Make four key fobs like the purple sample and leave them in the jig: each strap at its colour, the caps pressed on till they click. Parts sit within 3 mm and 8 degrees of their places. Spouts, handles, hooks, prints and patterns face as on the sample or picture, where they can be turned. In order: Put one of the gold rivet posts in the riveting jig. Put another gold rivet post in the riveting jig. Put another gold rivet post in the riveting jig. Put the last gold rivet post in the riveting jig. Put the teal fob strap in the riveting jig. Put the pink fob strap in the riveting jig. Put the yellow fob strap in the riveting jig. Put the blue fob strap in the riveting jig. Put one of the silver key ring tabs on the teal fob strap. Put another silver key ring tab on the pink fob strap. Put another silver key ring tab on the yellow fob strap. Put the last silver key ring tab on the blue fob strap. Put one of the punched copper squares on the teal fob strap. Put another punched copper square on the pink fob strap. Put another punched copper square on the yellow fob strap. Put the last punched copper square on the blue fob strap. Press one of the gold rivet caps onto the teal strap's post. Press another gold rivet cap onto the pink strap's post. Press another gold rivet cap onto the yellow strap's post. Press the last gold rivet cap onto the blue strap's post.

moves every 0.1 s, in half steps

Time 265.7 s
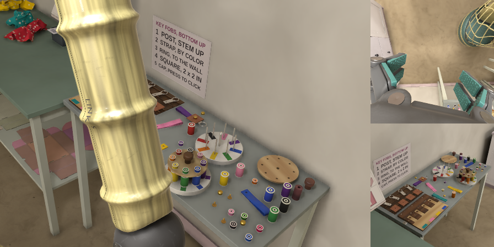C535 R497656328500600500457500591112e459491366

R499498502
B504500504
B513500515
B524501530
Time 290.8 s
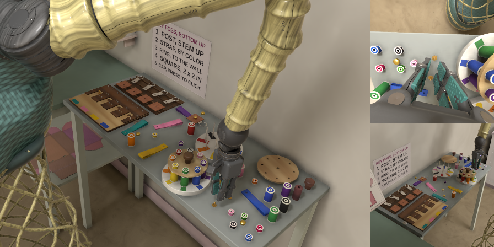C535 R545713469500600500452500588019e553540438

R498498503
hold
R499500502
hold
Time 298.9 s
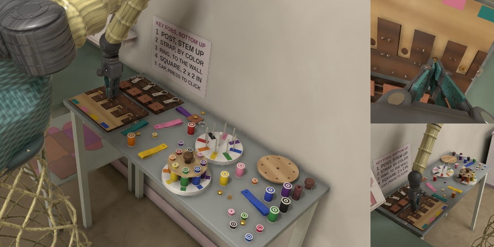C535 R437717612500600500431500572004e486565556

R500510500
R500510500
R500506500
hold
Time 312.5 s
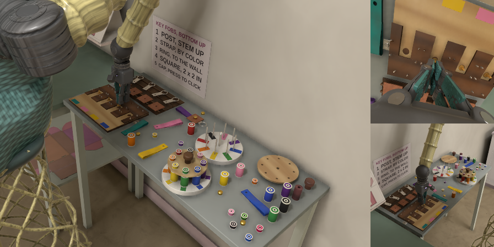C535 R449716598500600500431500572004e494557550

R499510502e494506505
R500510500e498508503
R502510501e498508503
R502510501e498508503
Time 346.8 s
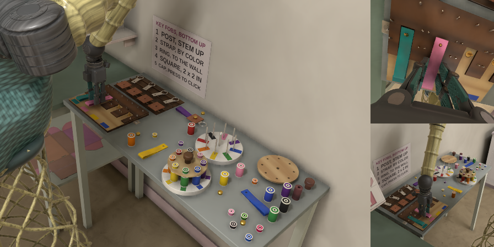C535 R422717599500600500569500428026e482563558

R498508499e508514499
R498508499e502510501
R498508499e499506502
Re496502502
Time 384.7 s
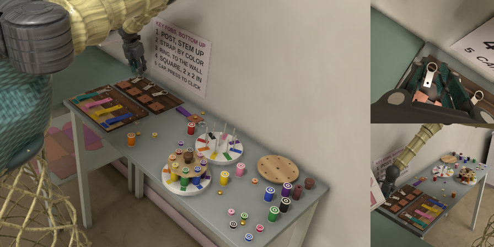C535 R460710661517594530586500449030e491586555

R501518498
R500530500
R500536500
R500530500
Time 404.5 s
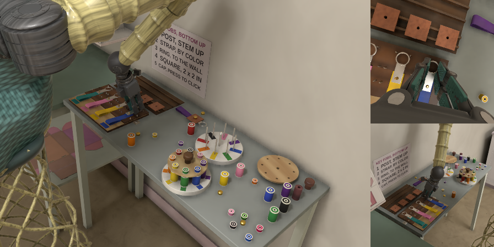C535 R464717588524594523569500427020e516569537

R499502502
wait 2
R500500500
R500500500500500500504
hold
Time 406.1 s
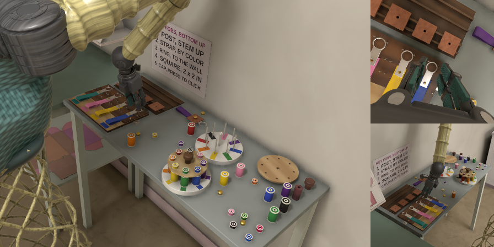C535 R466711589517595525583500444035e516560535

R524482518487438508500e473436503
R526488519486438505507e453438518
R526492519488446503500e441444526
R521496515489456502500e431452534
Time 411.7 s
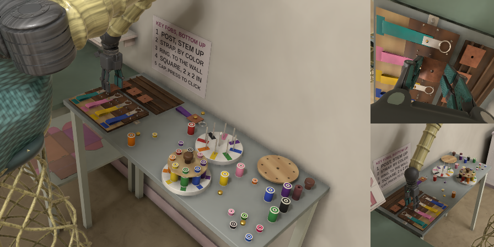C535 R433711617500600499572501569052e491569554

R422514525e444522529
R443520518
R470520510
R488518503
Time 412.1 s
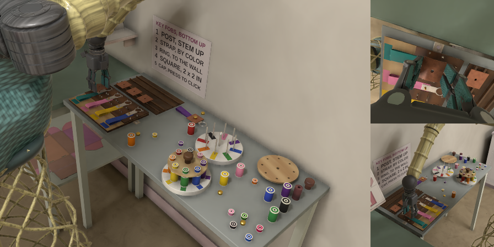C535 R420714622500600499572501569052e481574560

R499510502
hold
hold
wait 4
R501502498
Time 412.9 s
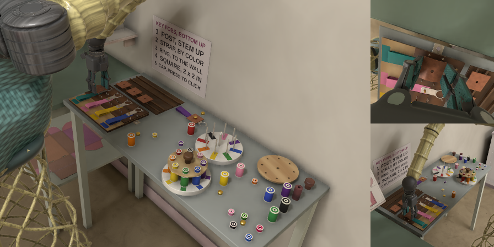C535 R420716622500600500572500569052e481575560

R501504498
R500506500
R500508500
R500510500
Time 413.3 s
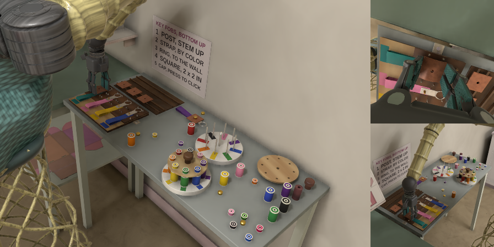C535 R420717622500600499572500569052e481576560

R500508500
R500504500
R500502500
hold
hold
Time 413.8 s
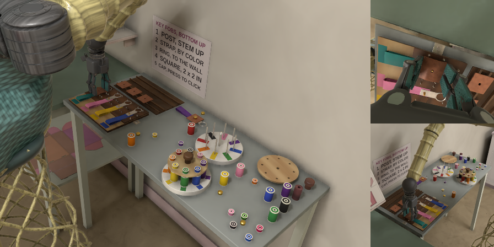C535 R420718622500600500572500569052e481577560

R500500500500500500507
hold
hold
hold
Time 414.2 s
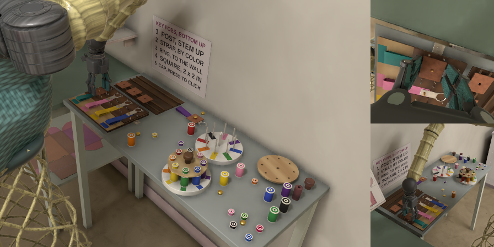C535 R420718622500600500572500569059e481577560

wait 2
R500490500
R502480501500500500504
R509464509
R519456519500500500505
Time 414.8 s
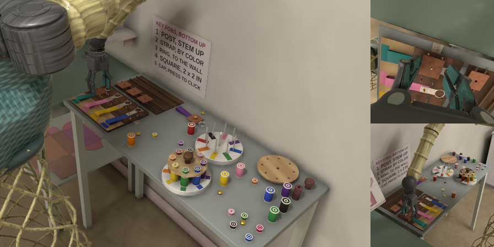C535 R421714622500600500572500569063e482574559

R543462539
R565474557
R577488568
R577500568e519532494
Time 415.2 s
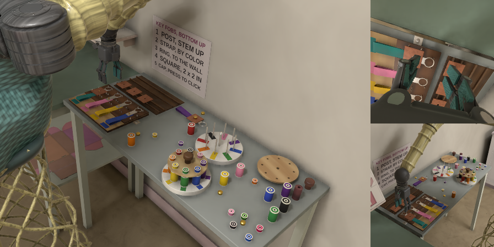C535 R433708633500600500572500569065e488575557

R563510556e508536499
R549512545e502532501
R527518524
R512516511
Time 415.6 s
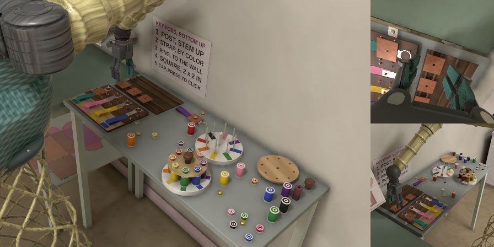C535 R444711643500600499572501569065e489583556

R502512501
hold
hold
hold
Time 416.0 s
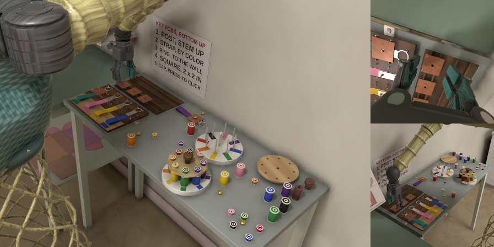C535 R444712643500600500572500569065e489584557

hold
hold
R498508499
R500518497
R501528498
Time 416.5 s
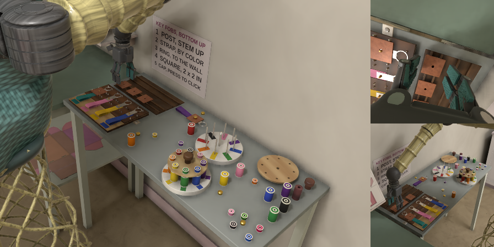C535 R444715643500600500572500569065e488585557

R503534500
R500530497
R498520499
R499508502
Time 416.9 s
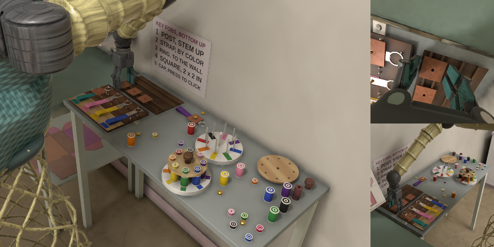C535 R445720643500600500572500569065e488590557

hold
hold
R500498500500500500487
hold
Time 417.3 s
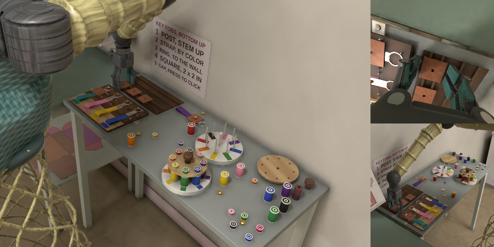C535 R445720643500600500572500569060e487590557

hold
hold
hold
hold
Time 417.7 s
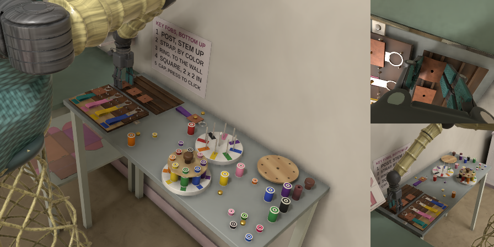C535 R445720643500600500572500569052e487590557

R500490500
R498480496
R495466484
R489460465
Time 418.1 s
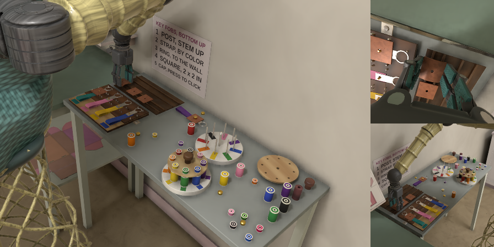C535 R444715641500600500572500569052e489586557

R478468435
R468480408e517430487
R463492394
R465500395
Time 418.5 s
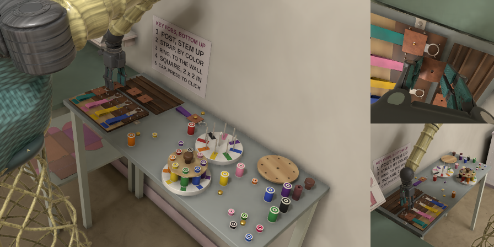C535 R437712621500600500572500569052e492572554

R470510409
R476512431
R485516459
R493518483
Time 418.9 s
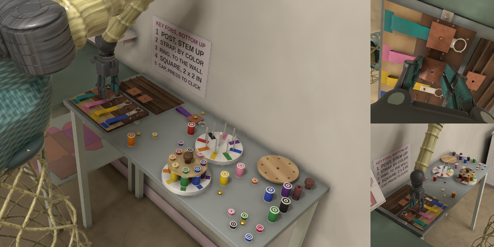C535 R433714609500600500572500569052e492567554

R497514493
hold
hold
hold
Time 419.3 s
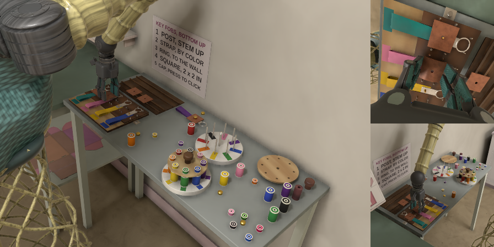C535 R433716608500600500572500569052e492568554

hold
hold
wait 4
R500502500
R502504501
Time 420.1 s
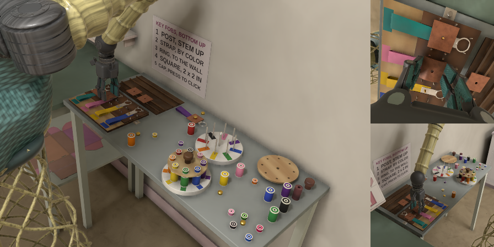C535 R433716608500600500572500569052e492568554

R502508501
R500508500
R500510500
R500508500
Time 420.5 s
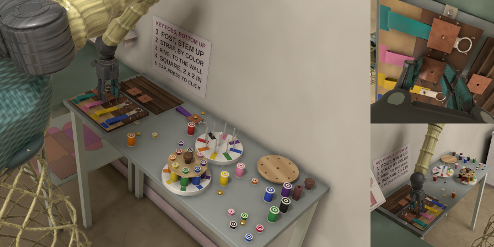C535 R433718609500600500572500569052e491570554

R500506500
hold
hold
R498500499500500500507
hold
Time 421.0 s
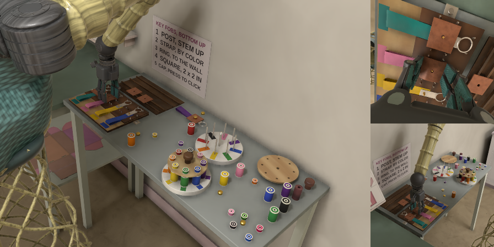C535 R433718608500600500572500569052e491571554

hold
hold
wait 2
R500492500
R500480503500500500504
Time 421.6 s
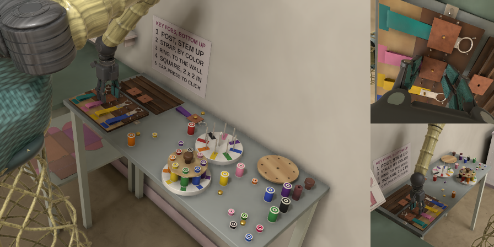C535 R433718608500600500572500569059e491570554

R509464509
R521454518500500500504e514470488
R547460537
R566474555
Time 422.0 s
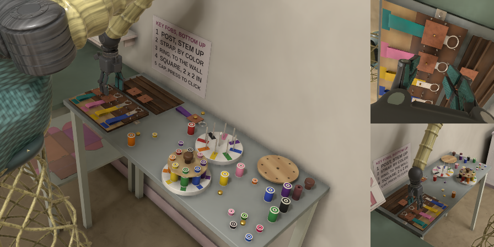C535 R438710613500600500572500569065e495565552

R579490565500502500500
R579500565
R564508554
R548512542
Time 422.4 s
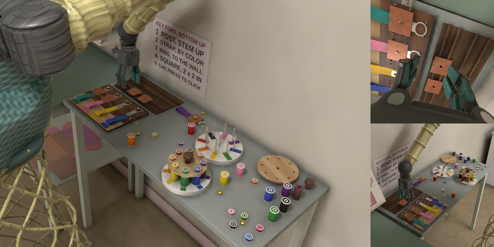C535 R454709626500600499573501569065e502572549

R528518523
R513516509
R502510501
hold
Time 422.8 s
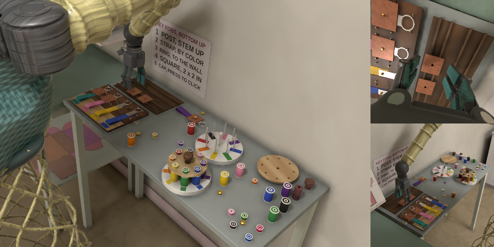C535 R458712629500600500573500569065e502577549

R498500499
R500500500
hold
hold
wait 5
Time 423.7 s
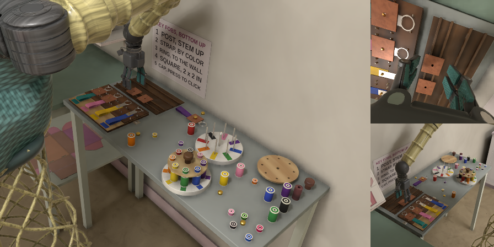C535 R458712629500600500573500569065e502577549

R500508500
R500518500e495510504
R500528497e494518505
R498534499500498500500e495524504
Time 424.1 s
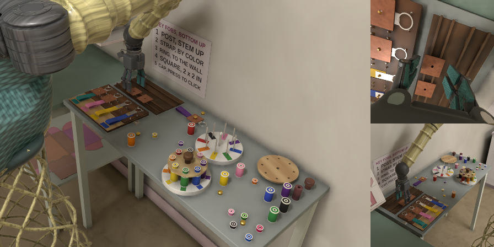C535 R458715629500600500573500569065e501579549

R498530499e495522504
R500518500e496510502
R500508500
hold
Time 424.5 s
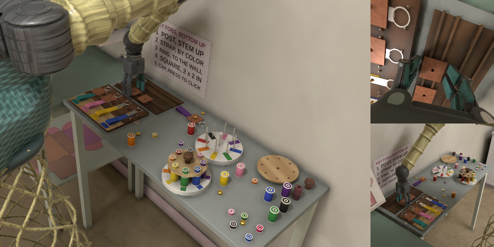C535 R458720629500600500572500569065e500582550

hold
R500500500500500500487
hold
hold
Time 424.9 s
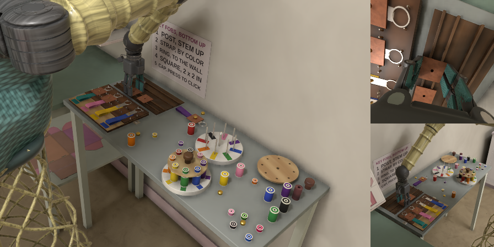C535 R458720629500600500572500569052e500582550

hold
hold
hold
R500490500
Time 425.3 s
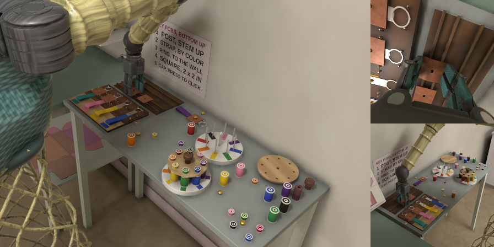C535 R458720629500600500572500569052e500582550

R500478497
R495466484
R486460465
R475468435
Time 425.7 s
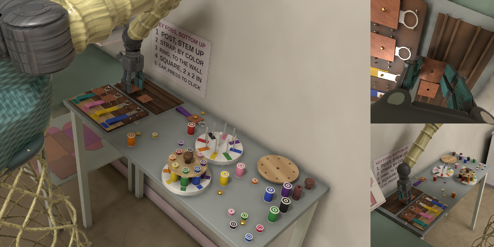C535 R457714625500600500572500569052e502576549

R465482408
R462494396e499442492
R461500400500502500500
R466508414
